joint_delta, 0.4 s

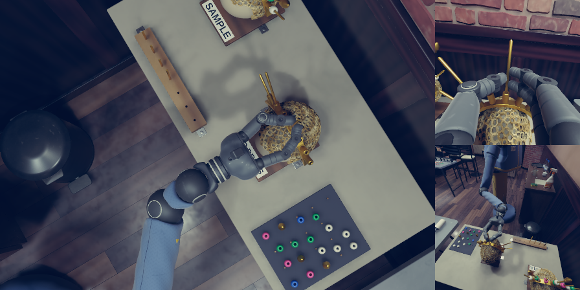R joints 3 32 10 92 46 -29 102, 730 -913 278, 49 -87 1, -87 -49 2, 1, tips 0 -12 177, 15 12 178, -15 11 178. Torso joints 786. Base. Camera 575 -757 1520, 9 1 -100, -2 -100 -1

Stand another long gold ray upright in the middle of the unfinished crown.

R500500500500500500500507t500496500i500505500m500505500 B500500500
